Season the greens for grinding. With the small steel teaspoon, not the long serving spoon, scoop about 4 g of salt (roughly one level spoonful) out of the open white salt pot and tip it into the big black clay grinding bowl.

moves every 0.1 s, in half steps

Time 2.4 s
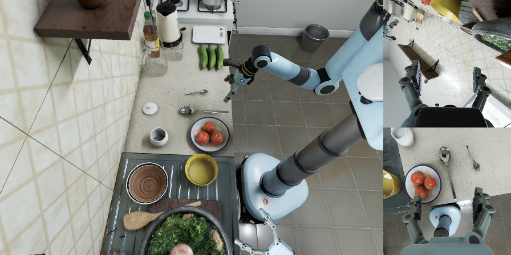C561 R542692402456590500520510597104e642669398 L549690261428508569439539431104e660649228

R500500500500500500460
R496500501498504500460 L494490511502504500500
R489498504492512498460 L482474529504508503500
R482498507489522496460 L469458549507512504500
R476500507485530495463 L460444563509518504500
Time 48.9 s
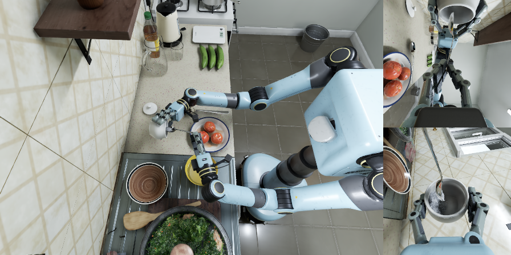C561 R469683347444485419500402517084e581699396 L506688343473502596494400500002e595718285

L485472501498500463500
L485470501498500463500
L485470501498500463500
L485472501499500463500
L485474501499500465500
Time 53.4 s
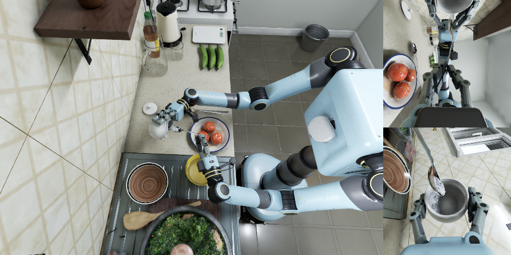C561 R469683347444485419500402517084e581699396 L512693343472497596512401500002e601723285

hold
hold
hold
hold
hold
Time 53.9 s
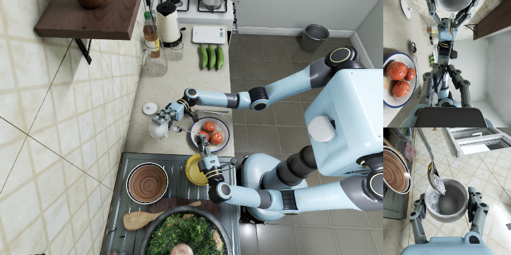C561 R469683347444485419500402517084e581699396 L513693343473496596512401500002e602723285

L519496498500502498500
R500500502 L534494493
R496508522503504495500 L537498471500498498500
R488518547505506487500 L525500448502496498500
R483532572504510480500 L511504429500494498500
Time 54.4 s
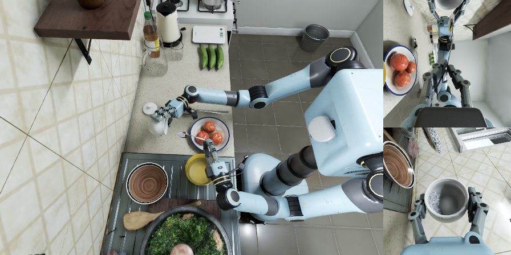C561 R467686353441491420495401515084e581699399 L519692335471497596510401500002e607726279

R477538589503512474500 L501506418500492498500
R477542599504514470500 L499506414500492498500
R479538602504516470500 L499508414502492498500
R484538599503518468500 L497508414502492500500
R487536593499518467500 L497508414502492500500
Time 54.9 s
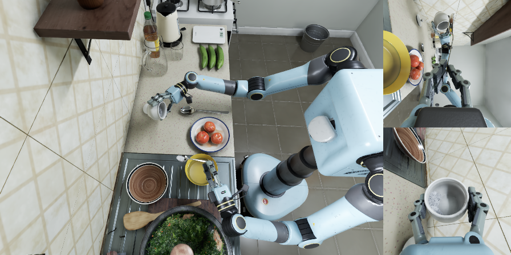C561 R461697379430511429469406516084e581699411 L519694313464497593509400500002e613724256

R488532585496520469500 L497508416500490500500
R492530580496520469500 L497506416500490498500
R494528570494520470500 L497506414500490498500
R496526560492520470500 L498506412502490500500
R496526550490520469500 L497506414502490500500
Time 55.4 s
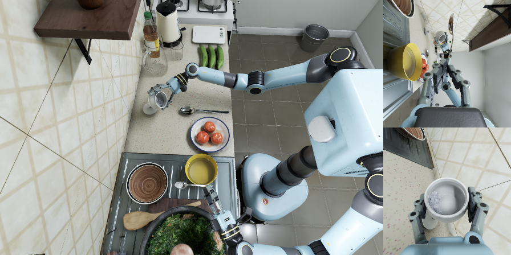C561 R459705398424528441448420529084e581698419 L518696290457497590507400501002e619717237

R498522540490520471500 L497506414500492498500
R498522528487520473500 L497506414500492498500
R498522518485520472500 L499506416500490500500
R499520506483520472500 L499506428500492500500
R499518494483518474500 L499504447500494500500
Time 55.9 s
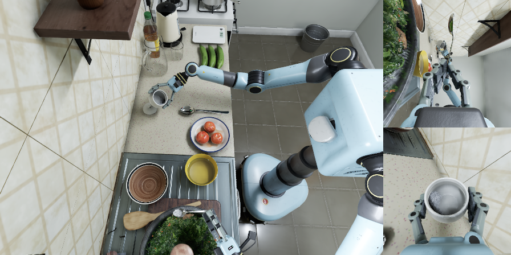C561 R458711404423540450436441549084e581697420 L518698270451498587506400501002e625707223

R498518479483518474500 L498502471
R499518465481518474500 L500500490
R500516451479518475500 L500498498
R501514437477516475500
R502510421477514475500
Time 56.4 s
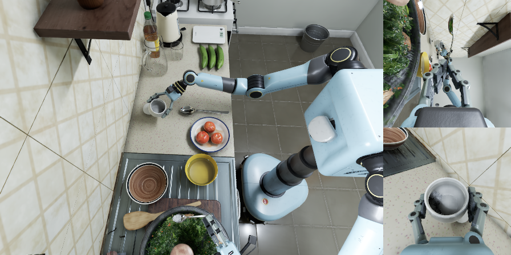C561 R458716391427549453434468568084e579697413 L518698267450498586506400501002e625706221

R505508409476514477500
R509504398476512477500
R512502394478510479500
R513506399479508481500
R512518411482506486500
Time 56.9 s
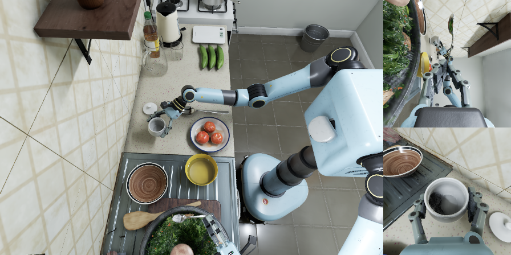C561 R460719365432553449438496578084e578696398 L518698267450498586506400501002e625706221

R510534443489502492500
R507548477
R503550496498500500500
R502542502
R502528502
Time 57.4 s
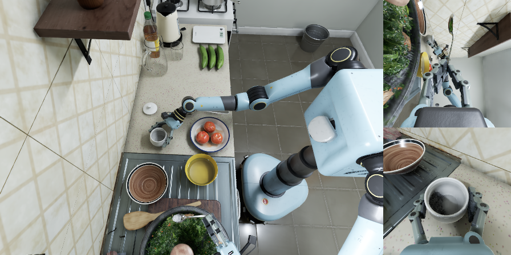C561 R461731360433553448439500579084e579696395 L517698267450498586506400501002e625706221

R502516502
R502506502
hold
R502500500
hold
